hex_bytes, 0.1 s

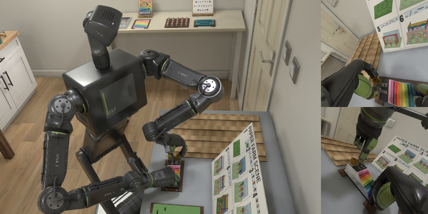R -30 1040 780, 29 91 30, 88 -38 28, 0, tips 21 44 80, 17 51 125, 6 44 74, -10 40 66, -22 38 60. L 5 1001 882, 1 100 -1, -87 1 -49, 24, tips 16 -27 124, 23 -66 125, 6 -67 125, -10 -41 66, -21 -39 59. Base. Camera 1069, -5 63 78, 100 7 0

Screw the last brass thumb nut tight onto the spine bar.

7FF8087F9800800800FFF8008008008007F07FF8008008008008008008008008007FE7FC7FD800800800B5F7FB8398008007C68008007CC800800800800800800800800800800
